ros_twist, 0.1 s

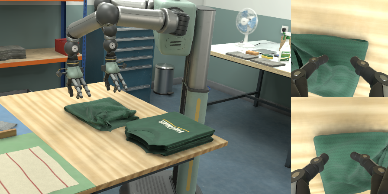R 358 59 104, -7 10 -99, -55 82 12, 42, tips 0 -31 145, 23 103 129, 0 29 147, -23 103 129. L 546 189 105, -8 11 -99, 56 -82 -13, 42, tips 0 31 145, 23 -103 129, 0 -29 146, -23 -103 129. Base. Camera 434 2036 733, -13 -94 -32, -99 11 8

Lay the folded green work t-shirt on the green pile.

right_twist: {linear: {x: 0.066, y: -0.108, z: -0.070}, angular: {x: 0.12, y: 0.04, z: -0.04}}
right_gripper: {position: 0.043}
right_thumb: {thumb_x: 0.000, thumb_y: 0.000, thumb_z: 0.000}
right_index: {index_x: 0.000, index_y: 0.000, index_z: 0.000}
right_middle: {middle_x: 0.000, middle_y: 0.000, middle_z: 0.000}
right_ring: {ring_x: 0.000, ring_y: 0.000, ring_z: 0.000}
left_twist: {linear: {x: 0.075, y: -0.108, z: -0.071}, angular: {x: 0.09, y: 0.10, z: 0.01}}
left_gripper: {position: 0.042}
left_thumb: {thumb_x: 0.000, thumb_y: 0.000, thumb_z: 0.000}
left_index: {index_x: 0.000, index_y: 0.000, index_z: 0.000}
left_middle: {middle_x: 0.000, middle_y: 0.000, middle_z: 0.000}
left_ring: {ring_x: 0.000, ring_y: 0.000, ring_z: 0.000}
cmd_vel: {linear: {x: 0.000, y: 0.000}, angular: {z: 0.00}}
